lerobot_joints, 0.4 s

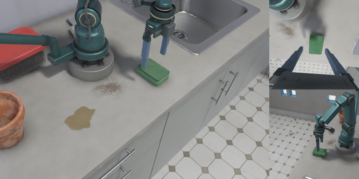R joints -48 4 128 -1 49 47, 164 119 88, 0 -1 -100, -3 100 -1, 80. Camera 528 -381 600, -44 51 -74, 70 71 8
{"j1.pos": -48.1, "j2.pos": 3.8, "j3.pos": 127.7, "j4.pos": -0.7, "j5.pos": 48.9, "j6.pos": 46.8, "grip.pos": 100}

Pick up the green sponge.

{"j1.pos": -48.5, "j2.pos": 6.8, "j3.pos": 129.4, "j4.pos": -0.1, "j5.pos": 43.6, "j6.pos": 46.6, "grip.pos": 100}
